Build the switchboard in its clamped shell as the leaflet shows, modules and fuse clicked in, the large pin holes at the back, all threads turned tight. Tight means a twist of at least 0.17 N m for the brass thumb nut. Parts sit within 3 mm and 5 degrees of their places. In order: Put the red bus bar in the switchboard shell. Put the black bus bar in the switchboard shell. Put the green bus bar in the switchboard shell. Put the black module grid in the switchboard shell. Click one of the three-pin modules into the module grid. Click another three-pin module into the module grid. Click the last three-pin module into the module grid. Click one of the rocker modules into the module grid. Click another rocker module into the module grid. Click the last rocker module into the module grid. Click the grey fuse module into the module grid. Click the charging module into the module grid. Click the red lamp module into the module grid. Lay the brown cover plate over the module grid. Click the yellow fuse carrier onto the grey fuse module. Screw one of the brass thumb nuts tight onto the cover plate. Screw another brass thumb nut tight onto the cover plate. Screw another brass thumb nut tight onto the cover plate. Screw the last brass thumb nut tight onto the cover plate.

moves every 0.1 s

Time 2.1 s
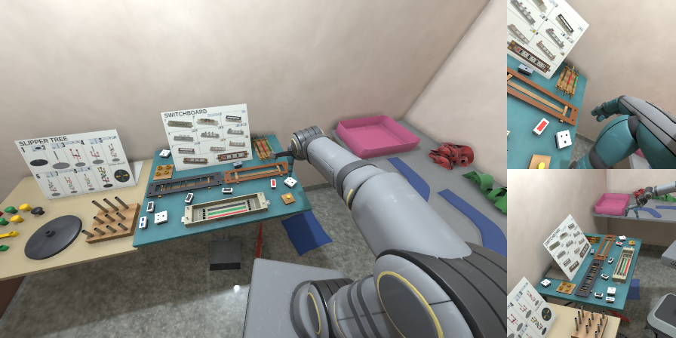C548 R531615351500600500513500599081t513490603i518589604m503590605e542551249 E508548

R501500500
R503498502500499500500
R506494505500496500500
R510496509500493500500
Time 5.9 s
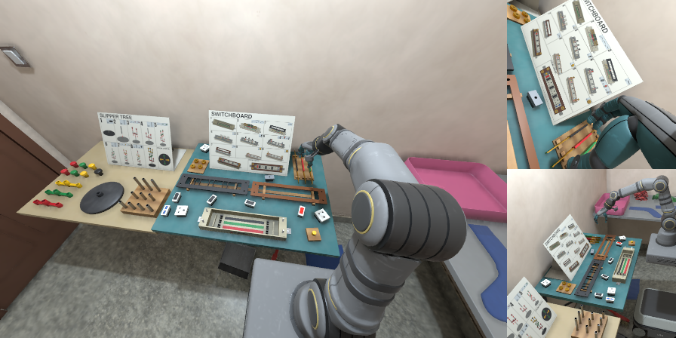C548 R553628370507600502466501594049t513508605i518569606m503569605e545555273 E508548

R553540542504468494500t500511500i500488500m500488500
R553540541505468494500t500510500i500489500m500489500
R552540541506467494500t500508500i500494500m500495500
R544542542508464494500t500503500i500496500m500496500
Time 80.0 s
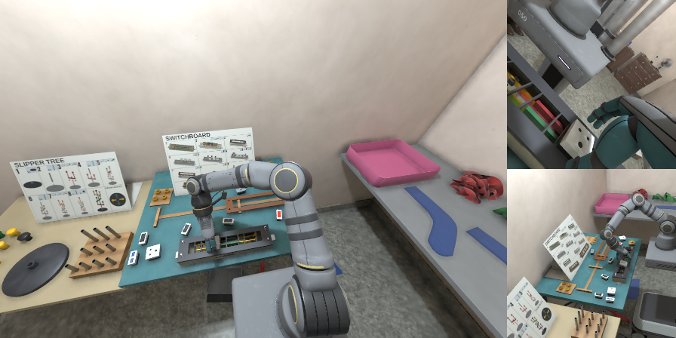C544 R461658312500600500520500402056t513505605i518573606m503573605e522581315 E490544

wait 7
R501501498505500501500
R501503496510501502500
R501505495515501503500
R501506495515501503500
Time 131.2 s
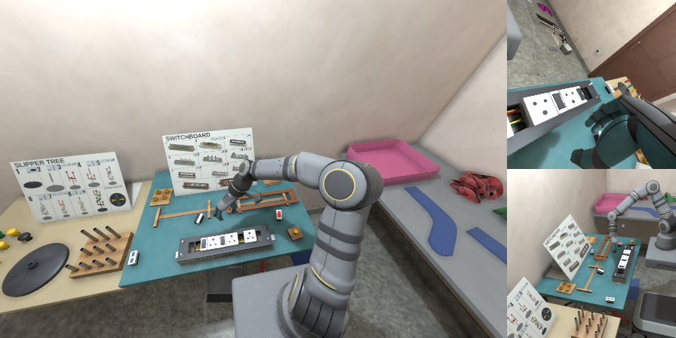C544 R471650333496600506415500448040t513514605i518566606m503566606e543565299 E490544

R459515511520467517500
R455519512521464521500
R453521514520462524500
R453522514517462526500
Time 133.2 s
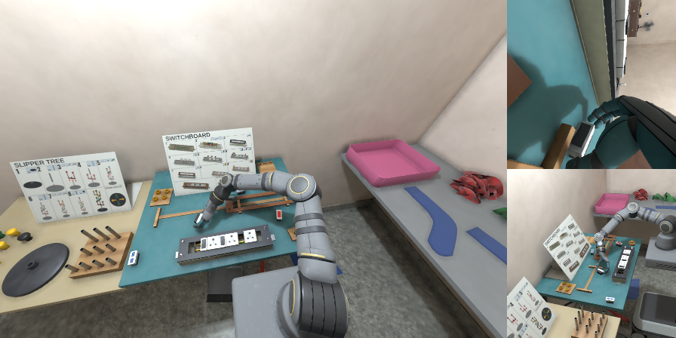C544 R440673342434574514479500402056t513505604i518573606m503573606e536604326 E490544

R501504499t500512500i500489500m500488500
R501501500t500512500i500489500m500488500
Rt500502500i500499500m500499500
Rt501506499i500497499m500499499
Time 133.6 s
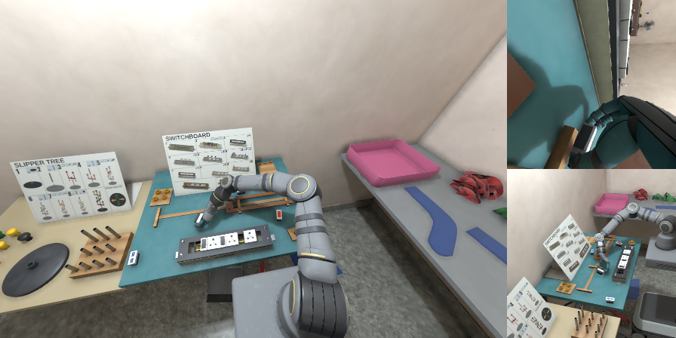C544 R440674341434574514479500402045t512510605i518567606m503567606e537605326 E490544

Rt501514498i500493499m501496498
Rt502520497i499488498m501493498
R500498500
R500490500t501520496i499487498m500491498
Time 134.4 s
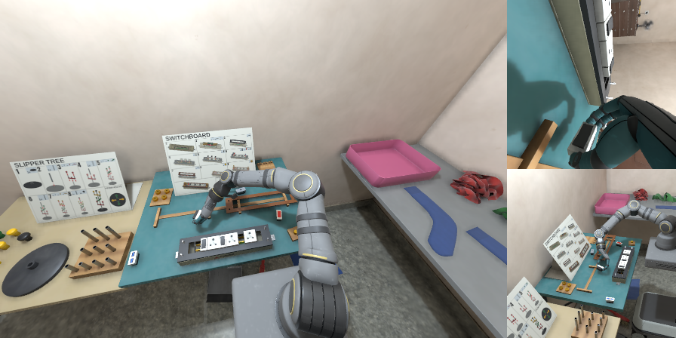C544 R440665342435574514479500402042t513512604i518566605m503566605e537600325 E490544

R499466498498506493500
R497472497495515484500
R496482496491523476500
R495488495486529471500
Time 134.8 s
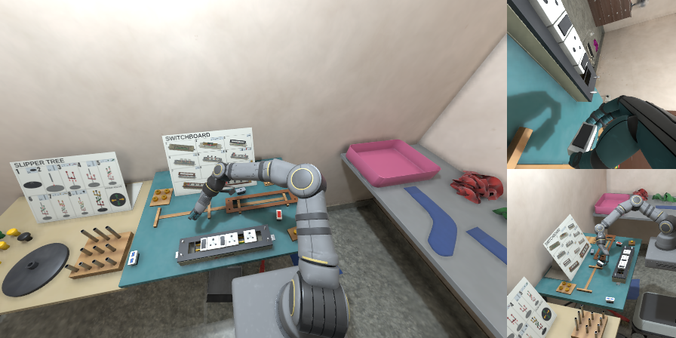C544 R440657341454587519461500408042t513512604i518566605m503566605e534590321 E490544

R495491496483531469500
R495491497479532470500
R495492498477533471500
R495492499474533473500
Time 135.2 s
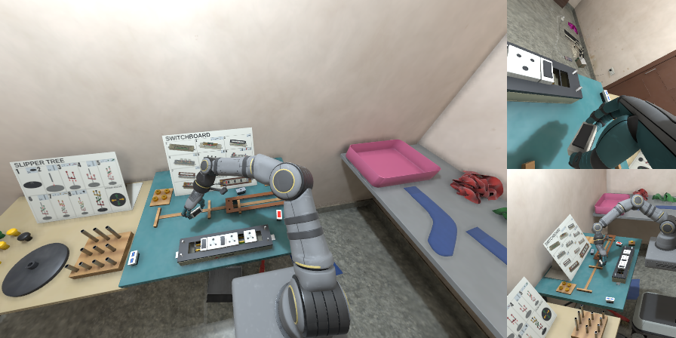C544 R439655339493600506429499429042t513512604i518566605m503566605e522583316 E490544

R496493499472533476500
R497494499469533479500
R498495500467533482500
R499496500466532486500
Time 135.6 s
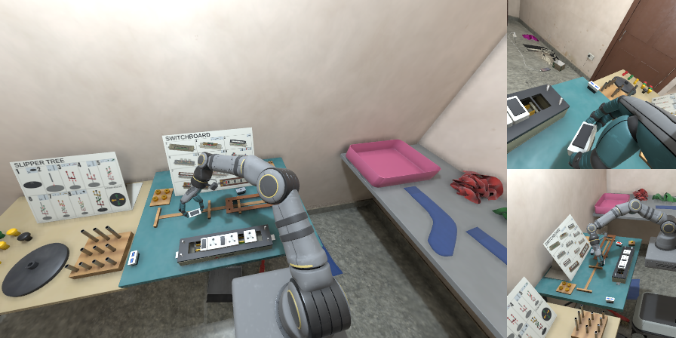C544 R439653338513594468408500462042t513512604i518566605m503566605e514587317 E490544

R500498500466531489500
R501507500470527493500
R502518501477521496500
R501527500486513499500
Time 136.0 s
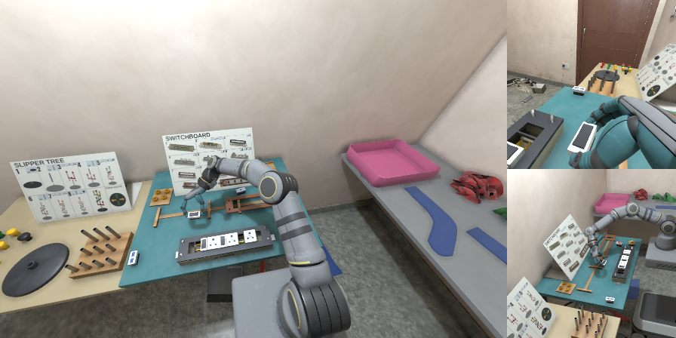C544 R439656336506577436400500491042t513512604i518566605m503566605e515594320 E490544

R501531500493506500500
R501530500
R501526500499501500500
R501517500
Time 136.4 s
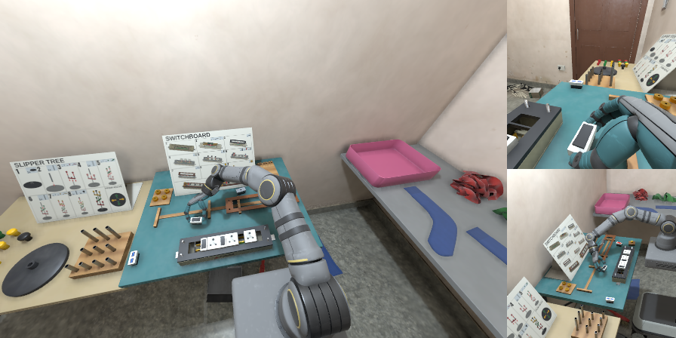C544 R439665336504574433400500495042t513512604i518566605m503566605e515600323 E490544

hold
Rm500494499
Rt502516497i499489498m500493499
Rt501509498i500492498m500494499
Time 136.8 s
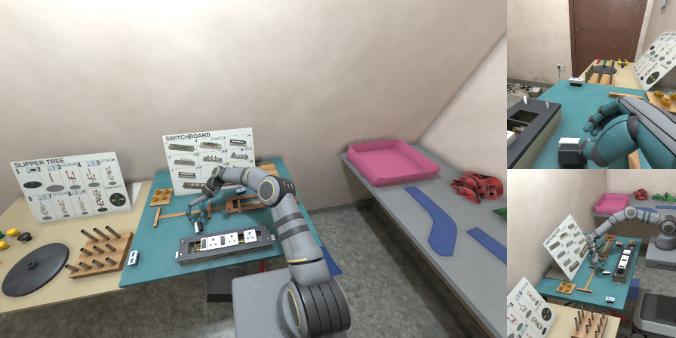C544 R439667336503574433400500495010t514532601i517552603m503557604e515601323 E490544

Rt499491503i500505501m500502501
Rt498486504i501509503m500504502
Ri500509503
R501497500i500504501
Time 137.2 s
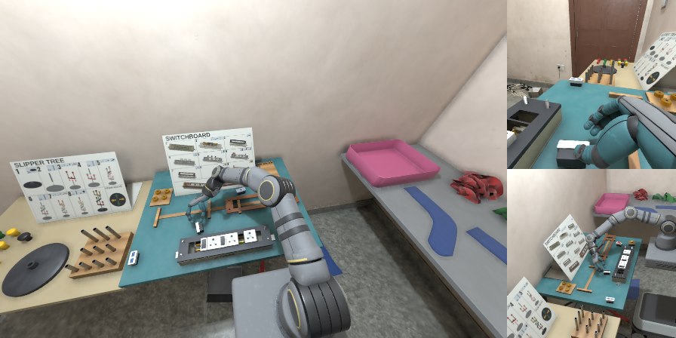C544 R439667336503574433400500495026t512521604i518559606m503559605e515601323 E490544

R501486500
R500475500501501500500t500497500i500502500m500501500
R498465501504504500500t501492500i500507500m500507500
R496461502508509500500t501487500i500513500m500512500
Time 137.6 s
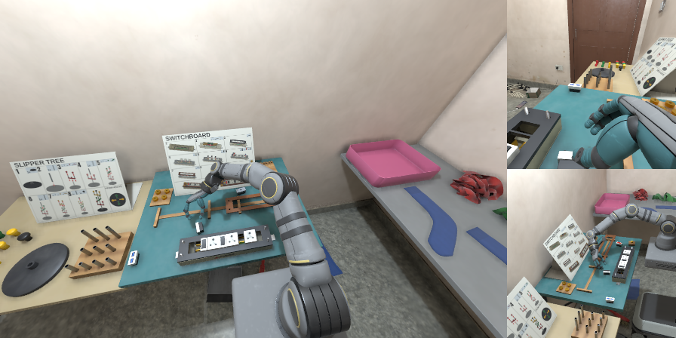C544 R438659337502576435400500498035t513516604i518563605m503563605e516596322 E490544

R491462503516517499500t500487500i500513500m500513500
R487465503523524498500t500491500
R484469503528530495500
R484473502530533491500
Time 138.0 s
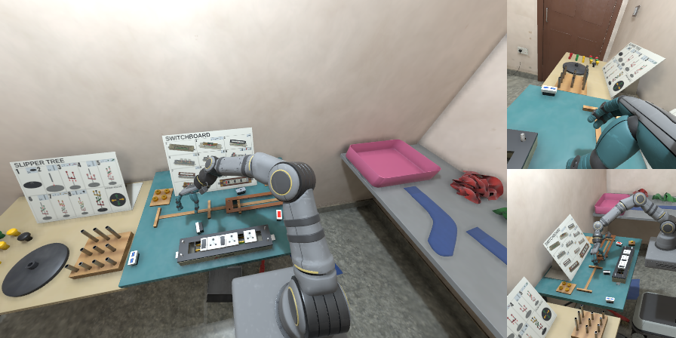C544 R433648338490590458403501526056t513505605i518574605m503574605e521578312 E490544

R488481499530534488500
R492487496529533486500
R497495493526531485500e466472433
R500500491523529485500e466485440
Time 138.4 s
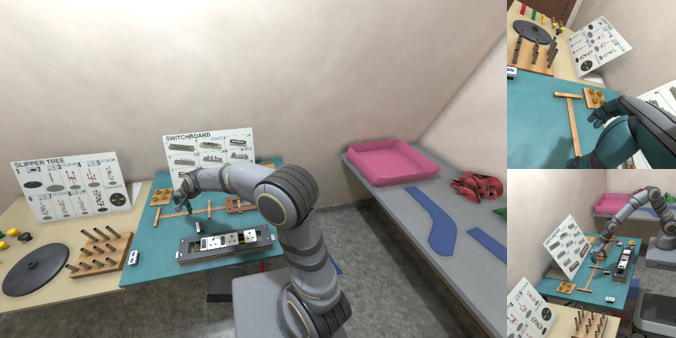C544 R431645338497600492421503561057t513505605i518574605m503574605e512562290 E490544

R503508488521528483500e465496450
R507516486521530480500e461505457
R510522486520530478500e457514465
R510527487518529478500
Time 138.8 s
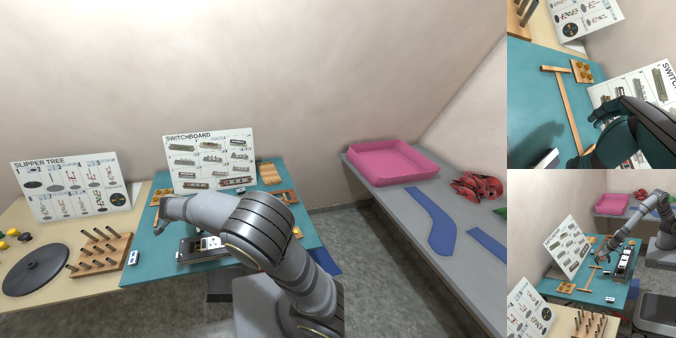C544 R434651333520597510446502584057t513505605i518574605m503574605e500562275 E490544

R509531490514523481500
R507534493510516486500
R504533497506509492500
R502529499
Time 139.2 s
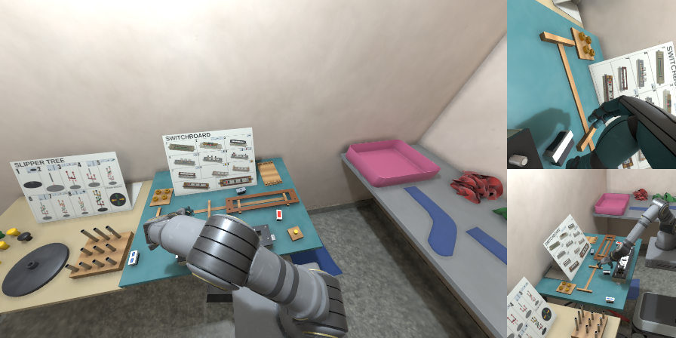C544 R436662331537592515462500593057t513505605i518574605m503574605e488571271 E490544

R502522500
R501513500500500499500
hold
hold
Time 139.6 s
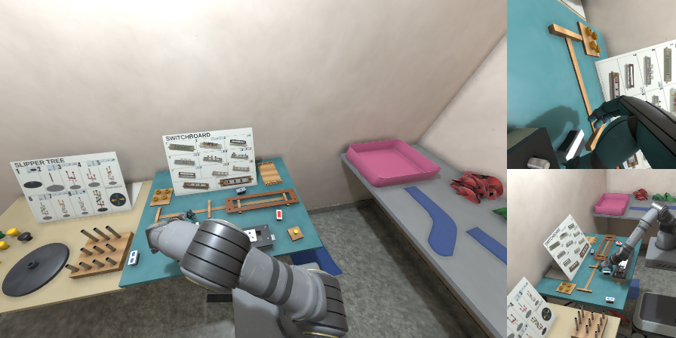C544 R436667331538591515463500593057t513505605i518574605m503574605e485574271 E490544

hold
hold
R504504501t500501500i500499500m500499500
R506510502
R508514503
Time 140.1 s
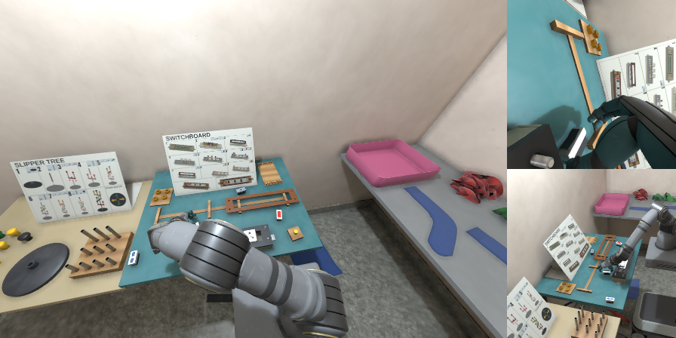C544 R437669331538591515463500593055t513505605i518573605m503573605e485574271 E490544

R507515503
R507513502
R506511502
R504507502
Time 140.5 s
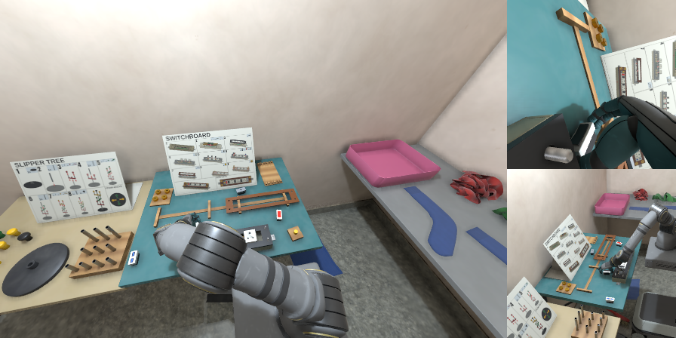C544 R440673332538591515463500593055t513506605i518573605m503573605e483576271 E490544

hold
hold
Rt500503500i500498500m500497500
Rt500508500i500492500m500492500
Rt500512500i500488500m500488500
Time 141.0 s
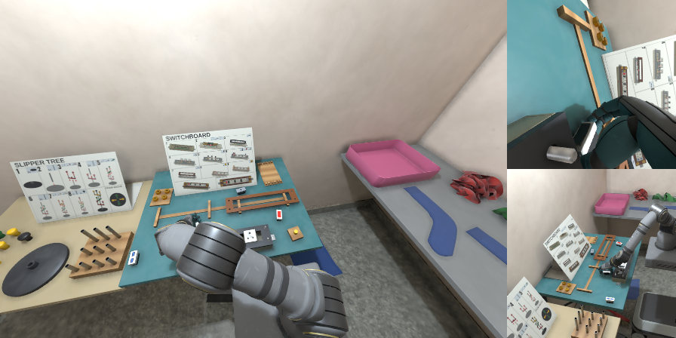C544 R440674332538591515463500593050t513508605i518571605m503570605e483576271 E490544

Rt500511500i500489500m500489500
Rt500503500i500499500m500501500
Rt501511498i500495499m500501499
Rt502519496i500491498m500499498
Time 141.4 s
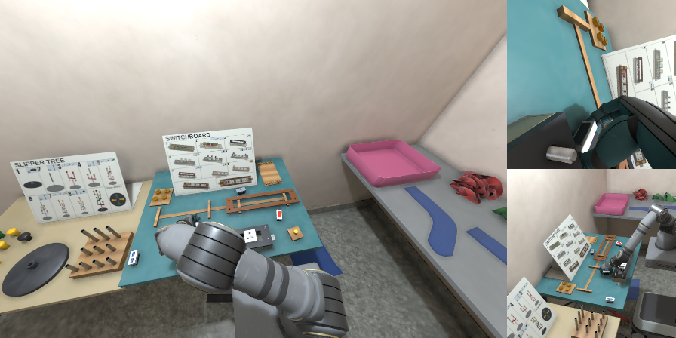C544 R440674332538591515463500593043t513511605i518567606m503565606e483576271 E490544

Ri499488498m500496498
R501499501t501519496i499484497m500492498
R501495502t501518497m500492499
R500490503
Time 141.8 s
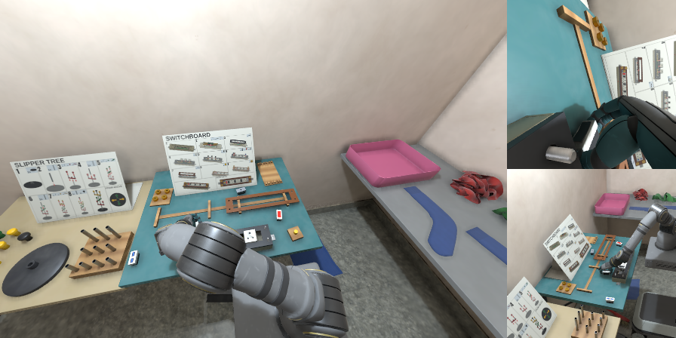C544 R440674332538591515463500593040t513513604i517567605m503565605e483576271 E490544

R499484505m500494499
R498481506
R498481506
R499483506
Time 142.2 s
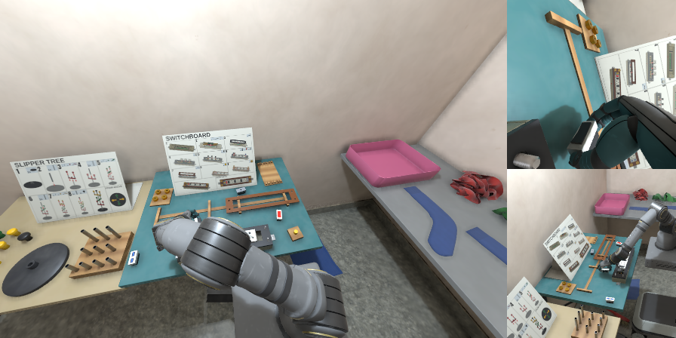C544 R439668334538591515463500593041t513512605i517567605m503564605e485574272 E490544

R500488504
hold
hold
hold
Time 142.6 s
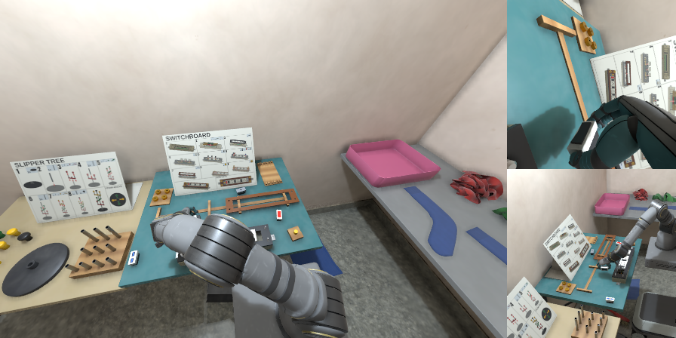C544 R439665335538591515463500593041t513512605i517567605m503564605e486573272 E490544

hold
R500499501497499507500
R499499502495497514500
R499499502492496519500
R499498502491496521500
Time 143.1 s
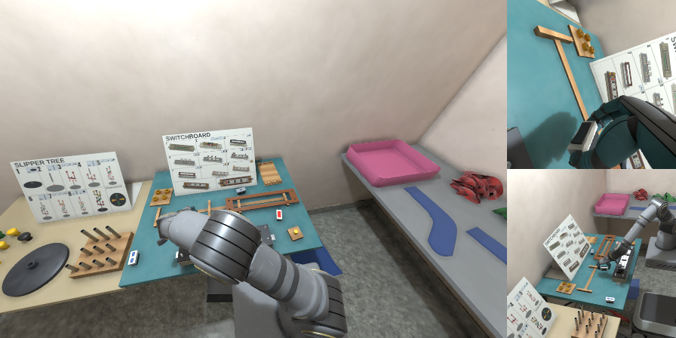C544 R438665335526596512460500592041t513512605i517567605m503564605e489570273 E490544

R499498502490496522500
R499498503490495522500
R499499503489495522500
R499500503489495522500
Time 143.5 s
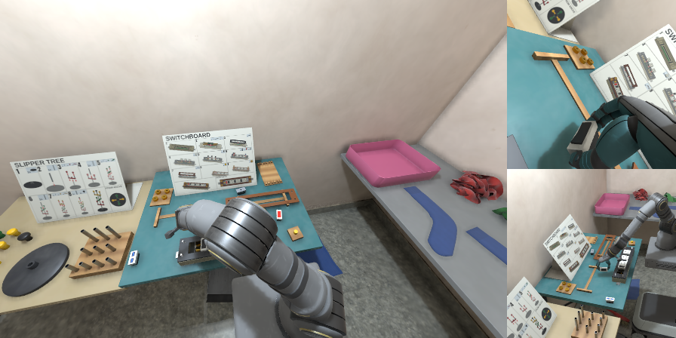C544 R436665335501600501455500590040t513513605i517567605m503564605e495566275 E490544

R498500503489495522500
R499500503489495522500
R499501503488495522500
R499503503488495522500e513504529
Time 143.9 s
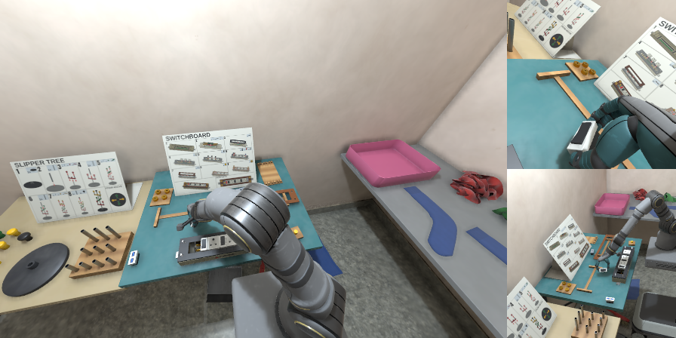C544 R435665336476596487450500587040t513513605i517567605m503564605e500565283 E490544

R498505503487495522500
R498506502487495521500t501520496i500486498
R498507502487496521500
R498506503487496521500
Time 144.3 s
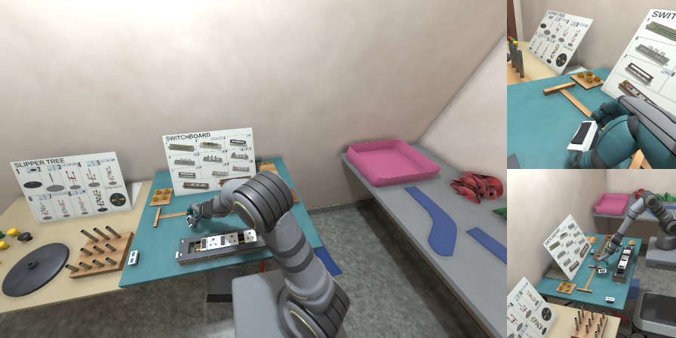C544 R433667336455584471446499584040t513513604i518567605m503564605e503568292 E490544

R498507503486495521500
R498507504486495520500
R499508503488496517500
R499509502490497514500
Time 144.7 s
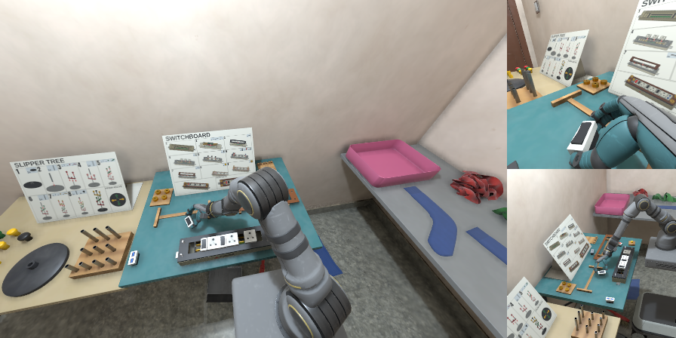C544 R431669336439567457441500581040t512513604i518566605m503564605e503575302 E490544

R499510501
R500511500
R500508500
R501505500
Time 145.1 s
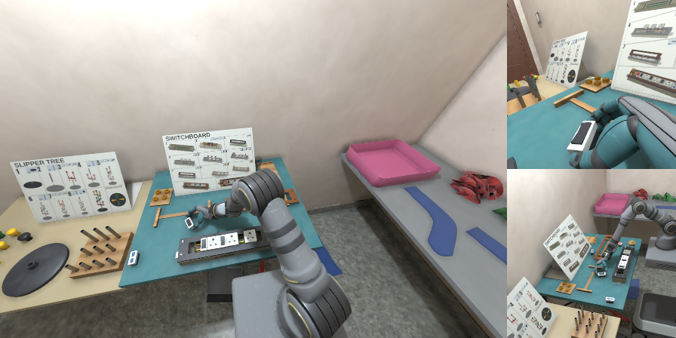C544 R431672336435560452440500580040t512513604i518566605m503564605e503580306 E490544

hold
hold
hold
Rt501515498i500490499m501496500
Rt500505500i500496500m500499500
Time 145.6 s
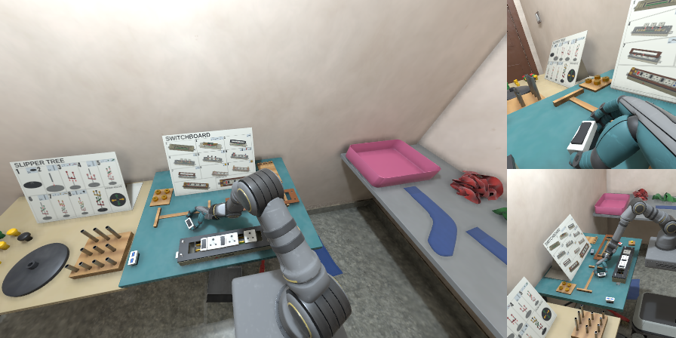C544 R431673336435560452440499580041t512513604i518567605m503564605e502580306 E490544

Rt500499500i500501500m500501500
Rt500499500i500501500
Rt500498500i500502500m500502500
Rt500498500i500502500m500502500
Rt500494500i500506500m500507500
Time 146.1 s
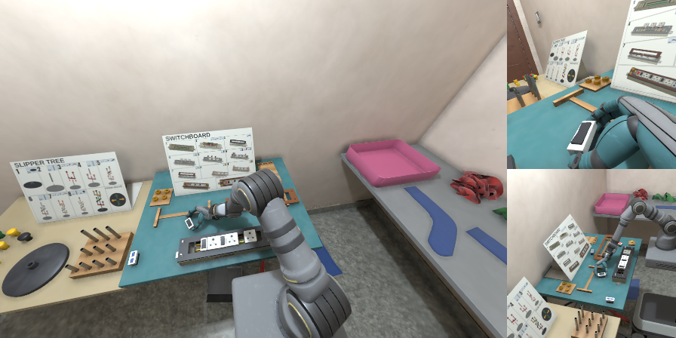C544 R431673336435560452440499580046t512510605i518569605m503566605e502580306 E490544

Rt500493500i500507500m500508500
Rt500495500i500504500m500507500
hold
hold
